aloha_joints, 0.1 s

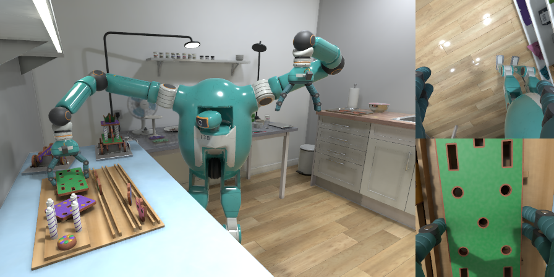R joints 88 103 -104 91 115 -56 52, 405 -549 38, 14 10 -98, 57 -82 0, 91, tips 0 -56 146, 12 52 147, -12 52 147. L joints 139 99 -99 121 -57 100 -41, 316 314 299, 0 0 -100, 0 -100 0, 126, tips 0 75 145, 12 -74 147, -12 -74 147. Torso joints 476. Base. Camera 1250 3 414, -97 -3 -25, -3 100 0
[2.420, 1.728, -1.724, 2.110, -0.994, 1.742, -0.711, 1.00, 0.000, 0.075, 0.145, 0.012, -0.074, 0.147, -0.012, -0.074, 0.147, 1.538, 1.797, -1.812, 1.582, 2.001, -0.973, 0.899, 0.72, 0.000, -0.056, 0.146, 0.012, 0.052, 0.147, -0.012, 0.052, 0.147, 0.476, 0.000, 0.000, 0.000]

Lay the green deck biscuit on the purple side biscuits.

[2.421, 1.730, -1.723, 2.112, -0.993, 1.743, -0.710, 1.00, 0.000, 0.075, 0.145, 0.012, -0.074, 0.147, -0.012, -0.074, 0.147, 1.554, 1.848, -1.792, 1.598, 1.999, -1.018, 0.889, 0.60, 0.000, -0.048, 0.147, 0.012, 0.046, 0.147, -0.012, 0.046, 0.147, 0.476, 0.000, 0.000, 0.000]
